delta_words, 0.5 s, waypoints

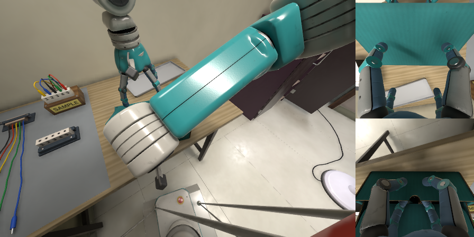R -67 327 160, -11 90 42, -85 -30 42, 44, tips 0 -29 123, 28 0 123, 0 28 123, -28 0 123. L -110 239 292, 1 100 1, -49 2 -87, 126, tips 0 70 123, 71 0 123, 0 -69 123, -70 0 123. Base. Head -17 53. Camera 397, 0 80 60, 100 0 0

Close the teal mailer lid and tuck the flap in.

R up 4 near 1 tipaway 2 close 4t500503499i496500499m500496499r503500499 L right 14 down 20 near 31 tipnear 1 tipleft 1 open 1t500500500i499500500m500500500r500500500
